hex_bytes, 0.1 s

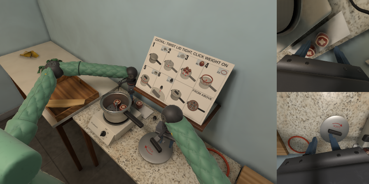R 145 720 437, 0 100 0, -87 0 50, 40. L -41 846 917, 0 100 0, 0 0 100, 78. Camera 1716, 1 66 75, 100 -1 0

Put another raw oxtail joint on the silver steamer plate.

800800800800800800A2F80580286F800800800495
